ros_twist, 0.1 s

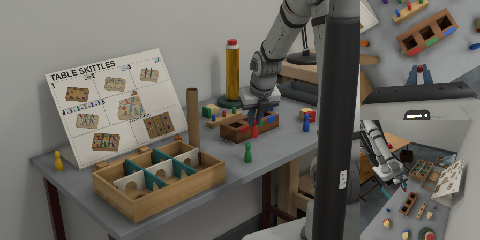R 533 -64 90, 39 -6 -92, -16 -99 0, 14. Camera -613 614 641, 87 -33 -38, -37 -93 -5

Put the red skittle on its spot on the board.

twist: {linear: {x: -0.018, y: 0.076, z: 0.162}, angular: {x: 0.00, y: -0.01, z: 0.17}}
gripper: {position: 0.000}
